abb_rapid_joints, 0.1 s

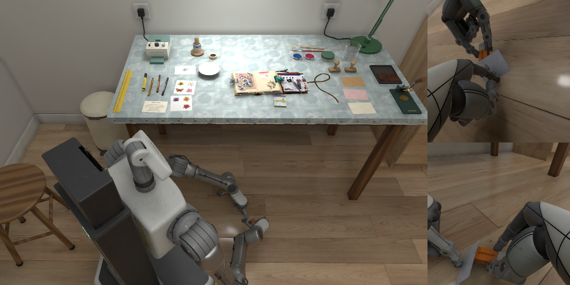R joints 5 21 -41 73 -11 -21 82, 556 -153 45, 14 47 -87, 97 -22 3, 7, tips 16 34 134, 17 65 136, 7 48 67, -11 47 60. L joints 40 8 -68 48 78 -37 -55, 562 -16 11, -1 4 -100, -11 99 4, 0, tips 27 -86 102, 31 -119 131, 6 -44 70, -10 -41 64. Torso joints 222. Camera -190 -584 1666, 46 48 -75, 71 -70 0
T_ROB_R: MoveAbsJ [5.5,20.6,-41.2,73.2,-10.9,-21.2,82.0], vmax, fine, tool0;
T_ROB_R: g_MoveTo 7.0;
T_ROB_R: Set_thumb [15.8,33.7,133.7];
T_ROB_R: Set_index [16.7,65.3,135.7];
T_ROB_R: Set_middle [6.8,48.5,67.3];
T_ROB_R: Set_ring [-10.7,47.0,60.1];
T_ROB_L: MoveAbsJ [40.1,8.5,-67.5,48.2,77.7,-37.2,-55.3], vmax, fine, tool0;
T_ROB_L: g_MoveTo 0.0;
T_ROB_L: Set_thumb [27.3,-85.7,101.9];
T_ROB_L: Set_index [31.0,-119.0,130.9];
T_ROB_L: Set_middle [5.5,-43.5,70.3];
T_ROB_L: Set_ring [-10.4,-40.8,63.6];
Set_torso [221.7];

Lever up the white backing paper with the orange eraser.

T_ROB_R: MoveAbsJ [5.5,19.8,-40.9,72.5,-11.4,-21.0,81.8], vmax, fine, tool0;
T_ROB_R: g_MoveTo 0.0;
T_ROB_R: Set_thumb [22.8,61.6,123.2];
T_ROB_R: Set_index [22.5,36.3,122.8];
T_ROB_R: Set_middle [6.7,48.4,67.7];
T_ROB_R: Set_ring [-10.7,46.3,60.2];
T_ROB_L: MoveAbsJ [40.3,8.0,-68.0,47.5,77.1,-37.2,-54.9], vmax, fine, tool0;
T_ROB_L: Set_thumb [27.6,-85.4,102.3];
T_ROB_L: Set_index [31.0,-117.1,131.6];
T_ROB_L: Set_middle [6.3,-43.2,68.9];
T_ROB_L: Set_ring [-10.6,-40.1,63.4];
